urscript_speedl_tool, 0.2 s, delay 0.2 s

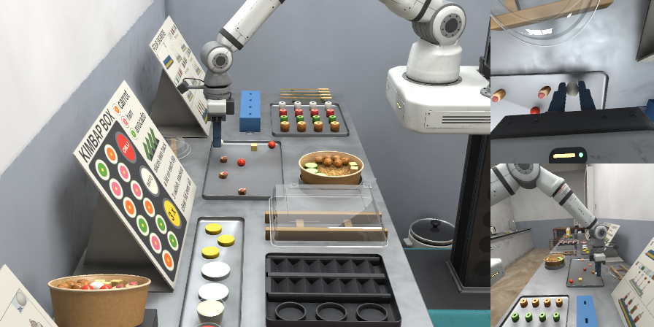R -75 624 1582, -1 100 0, -3 0 100, 21. Base. Camera 664, 0 40 92, 100 0 0

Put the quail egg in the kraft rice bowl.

speedl(in_tool([-0.180, -0.165, -0.087, 0.01, -0.04, -0.69]), a=5)
rq_move(212)
set_base([0.000, 0.000, 0.00])
